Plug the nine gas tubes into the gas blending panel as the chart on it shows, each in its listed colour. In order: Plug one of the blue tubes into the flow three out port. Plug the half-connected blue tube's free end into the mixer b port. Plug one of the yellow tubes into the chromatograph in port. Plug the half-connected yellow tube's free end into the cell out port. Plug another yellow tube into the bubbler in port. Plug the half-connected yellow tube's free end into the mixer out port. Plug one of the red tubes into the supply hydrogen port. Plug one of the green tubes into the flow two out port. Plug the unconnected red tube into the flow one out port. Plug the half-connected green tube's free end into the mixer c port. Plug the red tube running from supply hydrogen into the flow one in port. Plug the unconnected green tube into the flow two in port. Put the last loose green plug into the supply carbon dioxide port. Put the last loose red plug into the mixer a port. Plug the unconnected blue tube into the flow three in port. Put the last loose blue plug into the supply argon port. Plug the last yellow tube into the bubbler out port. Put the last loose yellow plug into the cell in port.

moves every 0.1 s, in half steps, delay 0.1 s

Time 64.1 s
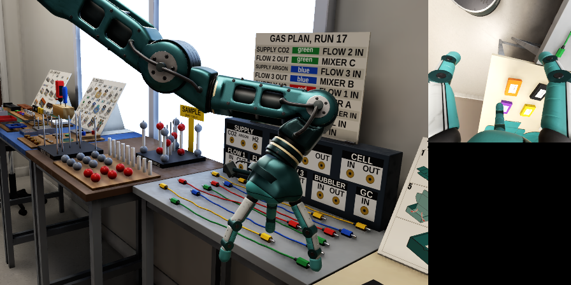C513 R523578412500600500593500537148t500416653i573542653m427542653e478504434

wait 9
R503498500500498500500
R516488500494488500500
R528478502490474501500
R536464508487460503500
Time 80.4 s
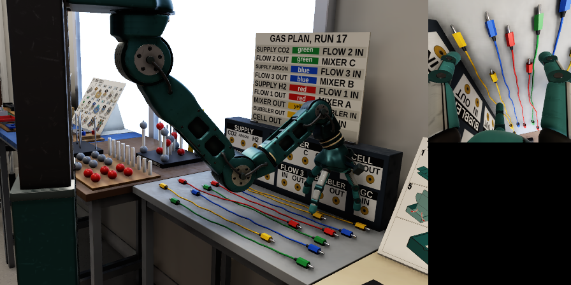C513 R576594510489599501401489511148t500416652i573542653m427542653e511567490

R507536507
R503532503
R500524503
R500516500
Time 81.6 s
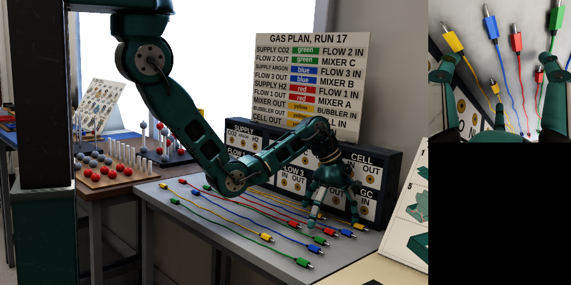C513 R574603509490599501401490512148t500416652i573542653m427542653e507571487

R485500484
R489500488
R495500494
hold
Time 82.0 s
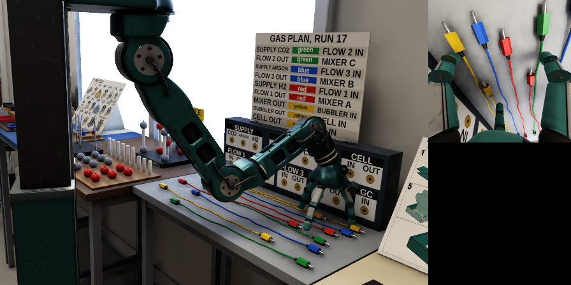C513 R571603506490599501401490512148t500416652i573542653m427542653e505573486

hold
hold
hold
R497476497505500488500t500505500i496498500m504498500
R495456491511504477500t500511500i491495500m509495500
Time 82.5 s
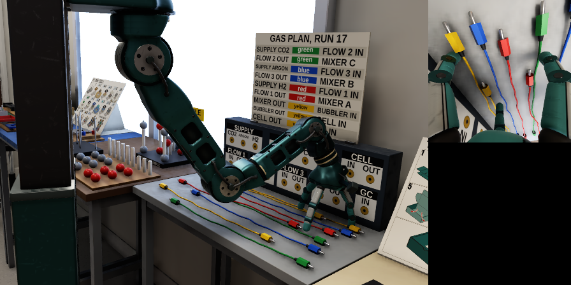C513 R572603506490600502401490512148t500416652i573542653m427542653e504574486

R495462488522520480500t500512500i490494500m510494500
R496480490533536489500t500510500i491495500m509495500
R499490490539544495500t500506500i491495500m509495500
R501494492541548498500t500505500i491495500m509495500
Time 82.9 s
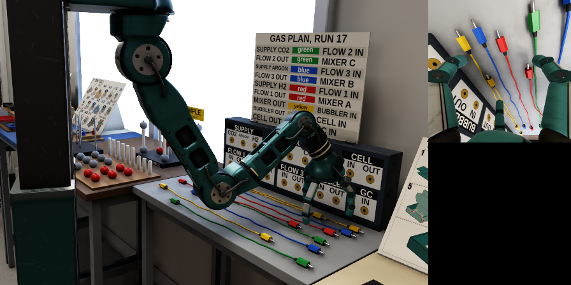C513 R571596504506598521404500529125t500430653i561535653m439535653e499577481

R500496494541548498500t500505500i491495500m509495500
R499496496541546501500t500506500i491495500m509495500
R498496494540546502500t500507500i490494500m510494500
R499498493541548504500t500508500i490494500m510494500
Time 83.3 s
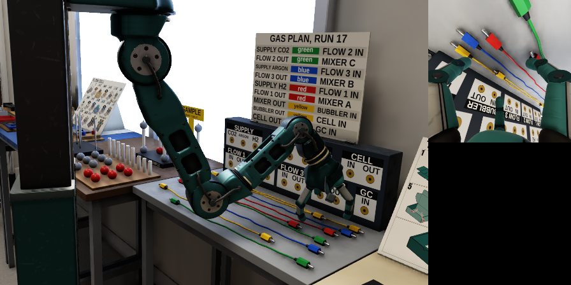C513 R571594504518587545421486559104t500436653i551529653m449529653e494580476

R500498494541548504500t500508500i490494500m510494500
R500496494541546504500t500508500i490494496m510494496
R500496494542546505500t500508500i490494491m510494491
R499498496542546505500t500508500i490494487m510494487
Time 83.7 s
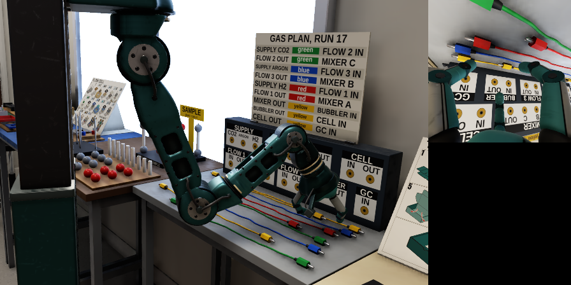C513 R572593503536571561446463575078t500446653i538522651m462522651e487583473

R499498496541548507500t500511496i490494487m510494487
R502496496541548510500t500512492i490495492m510494492
R502496496541546510500t500512488i497498496m503498496
R500498494542546508500t500512487i498499499m502499499
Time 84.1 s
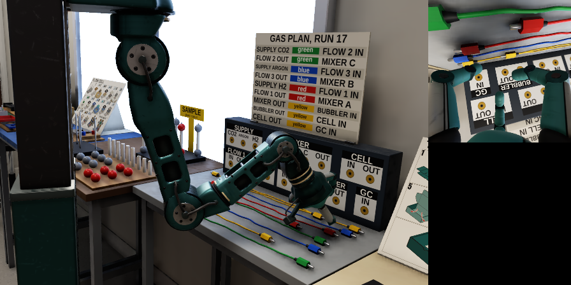C513 R572592502555554564476437574049t500460647i525515637m475515637e480585471

R500498494542546511500t500511491i497498499m502499499
R500498497542546511500t500508496i497498500m503498500
R502496496540546512500t500501503i497498499m504498499
R502496496540546512500t500502501i489494494m511493494
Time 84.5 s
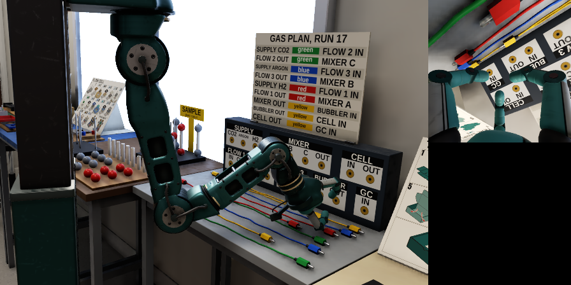C513 R573591501573540556504416554037t500472637i523513636m477513636e474586471

R503496497540546512500t500498499i500500501m501500500
R503498497542546514500t500504497i501500501
R502496496542546514500t500502498i505503503m495503503
R502496496540544515500
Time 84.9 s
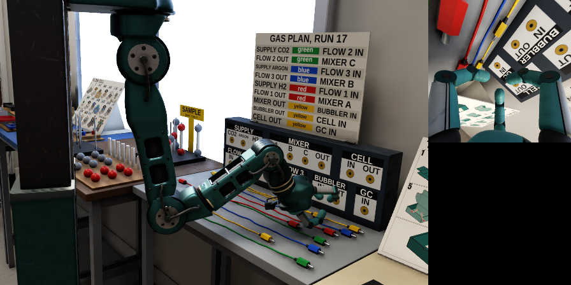C513 R574590499587532536529405515033t500474636i521512636m479512636e472587471

R504496496540544515500
R506498495540546515500
R506498498540546518500
R506498498538546519500
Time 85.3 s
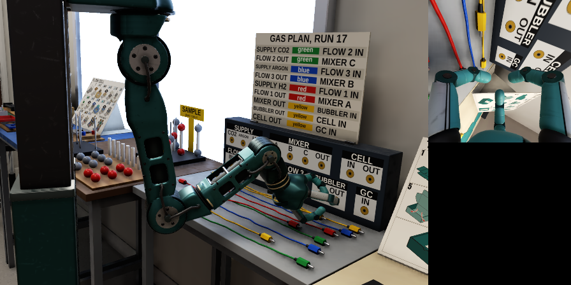C513 R575590498592534518538409480034t500474636i522513636m478513636e473587472

R504498496538546519500
R506500495540544521500
R507500496540544521500
R507502496538546522500
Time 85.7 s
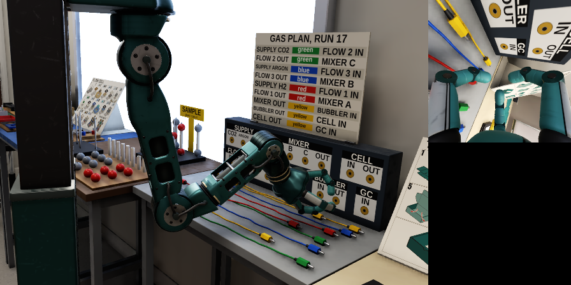C513 R576590497589546499537427443034t500474636i522513636m478513636e478586473

R506502498537546523500
R507504499535544525500
R507504499534544526500
R507506496531542526500
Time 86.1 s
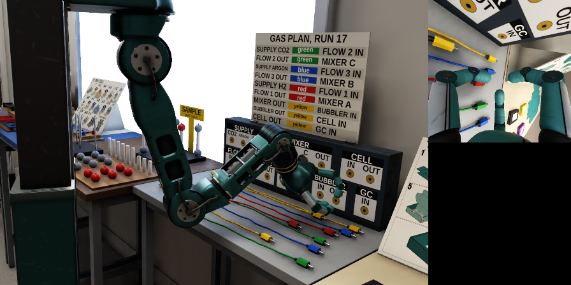C513 R577591496576563485523452415034t500474636i522513636m478513636e486583476

R510514496523534523500
R510518496513522518500
R506512498506512510500
R501504499
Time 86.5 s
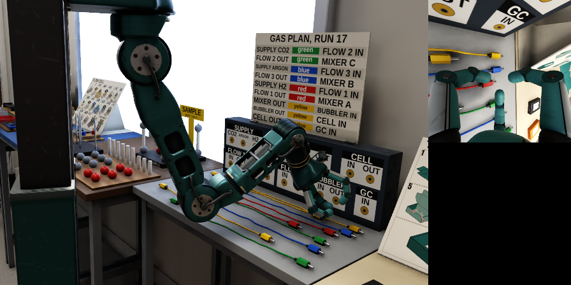C513 R579594495562576480509467406034t500474636i522513636m478513636e492581477

hold
R500500500
R501502499
R512512495
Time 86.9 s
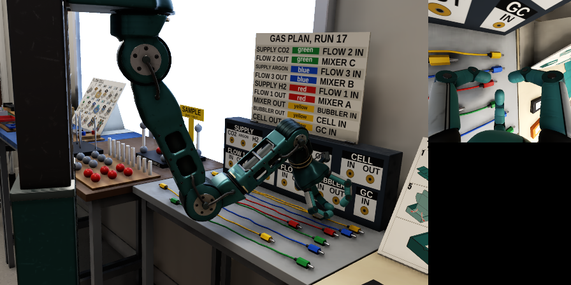C513 R579594495561577479508468406034t500474636i522513636m478513636e492581477

R523522493
R532530491
R533536489
R529536490
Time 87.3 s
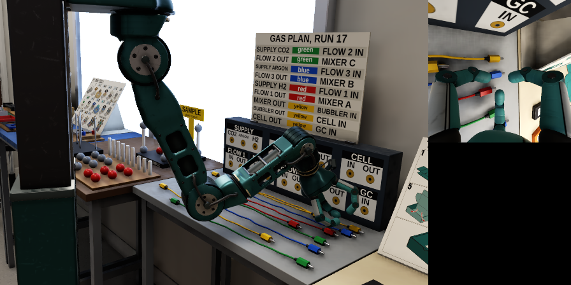C513 R585601493561577479508468406034t500474636i522513636m478513636e493580476

R522534491
R514526495
R509518498
R504510499
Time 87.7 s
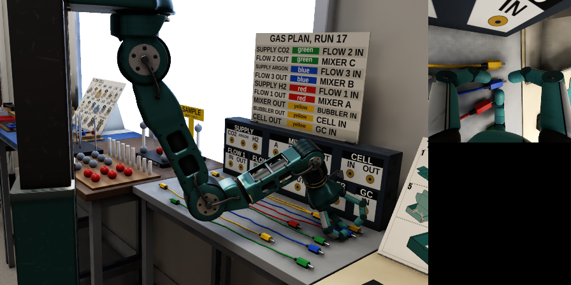C513 R589607492561577479508468406034t500474636i522513636m478513636e494580475

R501504499
hold
Rt500504500i498499500m502499500
Rt500506500i496498500m504498500
hold
